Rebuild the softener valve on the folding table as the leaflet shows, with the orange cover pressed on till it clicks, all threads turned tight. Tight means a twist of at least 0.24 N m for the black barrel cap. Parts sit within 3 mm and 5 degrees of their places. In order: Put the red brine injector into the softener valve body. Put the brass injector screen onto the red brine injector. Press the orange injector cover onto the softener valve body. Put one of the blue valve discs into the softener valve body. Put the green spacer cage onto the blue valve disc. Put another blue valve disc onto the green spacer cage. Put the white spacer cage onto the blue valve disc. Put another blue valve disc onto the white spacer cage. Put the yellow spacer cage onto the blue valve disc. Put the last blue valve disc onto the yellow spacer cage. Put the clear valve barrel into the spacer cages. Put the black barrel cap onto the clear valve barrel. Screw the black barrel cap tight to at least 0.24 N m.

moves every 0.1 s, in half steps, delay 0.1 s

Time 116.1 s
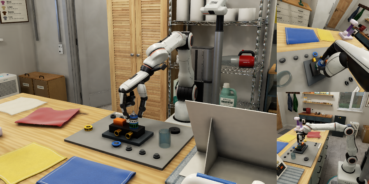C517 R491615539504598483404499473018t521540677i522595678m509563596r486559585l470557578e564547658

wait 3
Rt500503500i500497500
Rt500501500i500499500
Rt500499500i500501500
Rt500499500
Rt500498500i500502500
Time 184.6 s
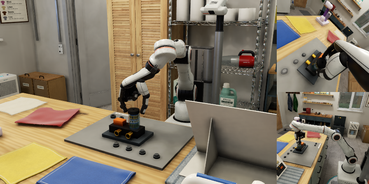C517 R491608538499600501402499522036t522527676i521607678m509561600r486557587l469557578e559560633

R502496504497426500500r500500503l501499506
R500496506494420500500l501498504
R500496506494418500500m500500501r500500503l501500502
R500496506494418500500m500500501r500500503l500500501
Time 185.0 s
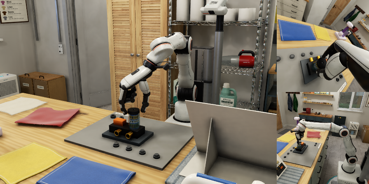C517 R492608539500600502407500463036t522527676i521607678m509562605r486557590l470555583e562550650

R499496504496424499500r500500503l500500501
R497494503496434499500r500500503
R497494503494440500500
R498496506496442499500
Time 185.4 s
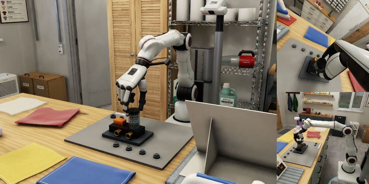C517 R492608539499600502435501424036t522527676i521607678m509562605r486557594l469555584e561548656

R498496506496442499500
R497498503497440497500
R497498503498440499500
R497498503498440499500
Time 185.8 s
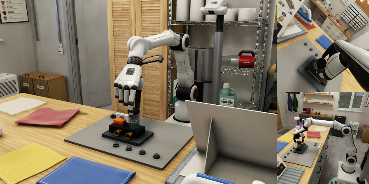C517 R492608539499600501480501402036t522527676i521607678m509562605r486557594l469555584e556550655

R499498504498438496500
R499498504500432497500
R497500503500426497500
R497500503500430497500
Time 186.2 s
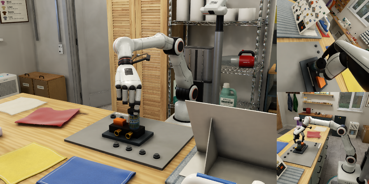C517 R492608539498600500524501403036t522527676i521607678m509562605r486557594l469555584e548554649

R497500503500432497500
R500498503501446496500
R499500502503474497500
hold
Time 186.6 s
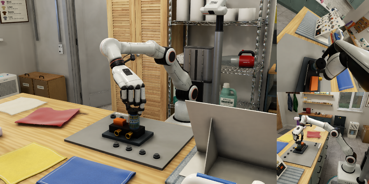C517 R491608539499600499563500423036t522527676i521607678m509562605r486557594l469555584e536566637

R502500504
hold
hold
Rt499504501i500495500
hold
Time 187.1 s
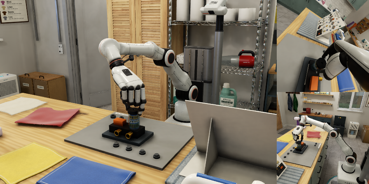C517 R491608540500600500564500423036t522527676i521606678m509562605r486557594l469555584e534568636

Rt500505500i500494500
Rt500501500i500499500
Rt500505499i500495499m500500499r500500499
Rt501511498i501489498m500500496r500500496l501501497
Rt502517496i502483496m500500495l501501496
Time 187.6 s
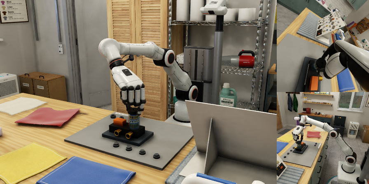C517 R491608540500600500564501423028t521532677i522601678m509562605r486557594l469555584e534568636

Rt501517496i502483496m500500495r500500496
R502496501500512500500m500500495r500500496l501501496
R502496501500538500500t501516497m500500496r500500496
R502496501500558500500m500500496r500501496l501501497
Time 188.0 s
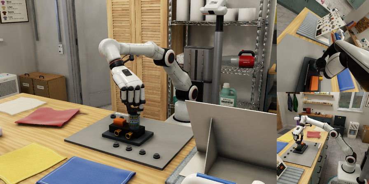C517 R491608539500600501558501418025t521534676i522599678m509562597r486557588l470557579e538563639

R503498503499568502500m500500496r500501496l500501497
R503498503499574502500m500500496r499501496l500501497
R503498503497572503500m500501496r499501496l500501497
R502498501497568503500
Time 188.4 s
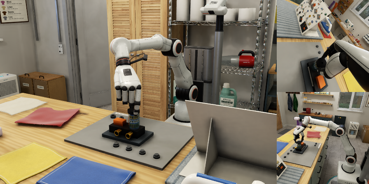C517 R492608539501600501509501400025t520534676i522599678m509562592r486558583l470558575e551552651

R502498501499564504500t503517497m500502498r500502498l500501498
R502498501499562504500
R503498503499562504500
R502498501500560503500m500500499r499502499
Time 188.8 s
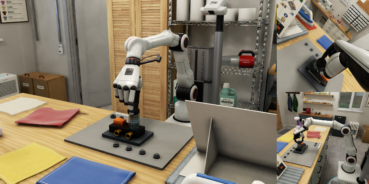C517 R492608539501600500461500408026t520534676i522599678m509564590r486560580l469559573e559548657

R503498500500560503500
R503498500500558503500t503515497i501485497
R503498500502562501500
R503500500502570501500t504514497
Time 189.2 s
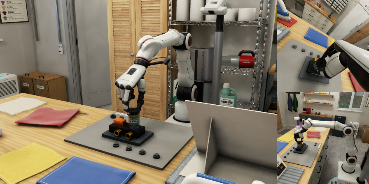C517 R492608539501600499428500431026t520535676i522599678m509564589r485561580l469560572e562548657

R502500501503578503500t503512497i502487497
R500500500503582503500t503511498i502488498
R501498498504580501500
R501498498504576501500t502515497i502485497
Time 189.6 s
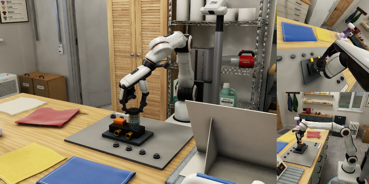C517 R491607539500600498401499489026t521534676i521599678m509564589r485561580l469560572e561553643

R501500498503574500500t502514497
R500498500503562500500t503513497i502486497
R500498500504550498500i502487497
R502498501504542498500t504512498
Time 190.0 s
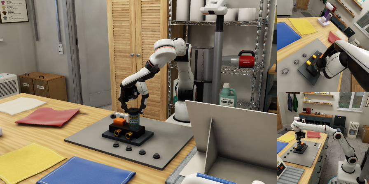C517 R491607539498600498408499539026t520535676i521599678m509564589r485561580l469560572e557565626

R502498501503538500500
R502498501501522498500i501486497
hold
hold
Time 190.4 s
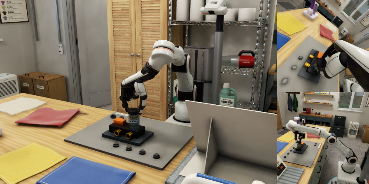C517 R491607539499600499419499558026t520535676i521600678m509564589r485561580l469560572e554573618

R502498501t503510498i502488498
R502498501500498500500t501505499i501494499
R502498501500496500500t499500500i500501500
Rt500499500
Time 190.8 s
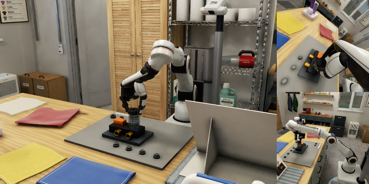C517 R491608539499600500418499557026t521535676i521601678m509564589r485561580l469560572e554573618

R502498501500496500500t500498500i500501500
R500498503500494500500t500497500i500501500
R500498503500478500500t500496500i500503500
R500498503500460500500t500494500i500505500m500498507r501497504l501497504
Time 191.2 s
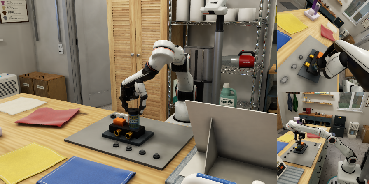C517 R491607538499600500416499555030t520533676i521603678m509564589r485561580l469560572e555572619

R502496504498450499500t501495500i501503500m500499508r500498504l500498504
R502496504497440500500m500500508r500498509l501498508
R500496503497430500500m500500509r500499507l500499505
R502496504497424500500m500499508r500500505
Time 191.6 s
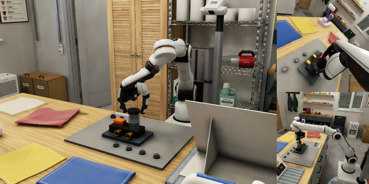C517 R492608539500600502401499514037t521527676i522607678m509563598r486558588l469557579e560557637

R502496504494420500500r500500503l500500502
R502496504494418500500r500500503l501500502
R500496506494420500500m500500501l501500502
R499496504494426500500r500499502l501500502
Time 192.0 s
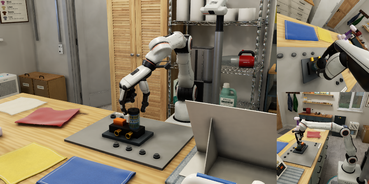C517 R492608539500600502408500462037t522527676i522607678m509562605r486558592l469556582e562550650

R498494506496434499500
R498496506496438499500l501499502
R497496503496440499500
R499496504496442499500
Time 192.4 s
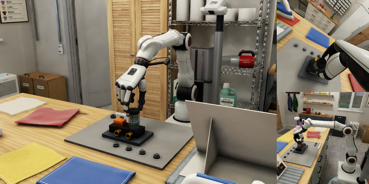C517 R492608539499600501445501417037t522527676i522607678m509562605r486557594l470555585e560548657

R499498504497442497500
R497496503497440497500
R497498503498438499500
R499498504498436499500
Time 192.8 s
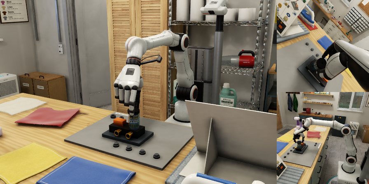C517 R492608539499600501487500401037t521527676i522607678m509562605r486557594l470555585e554551654

R499498504500430497500
R497498503500426497500
R497500503501428496500
R497500503501434496500
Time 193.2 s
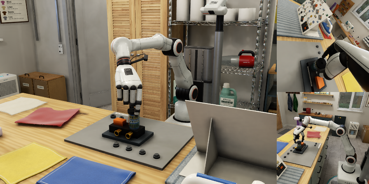C517 R492608539498600500540501408037t521527676i522607678m509562605r486557594l470555585e541560643

R500500503501452496500
R500500503503476497500
hold
hold
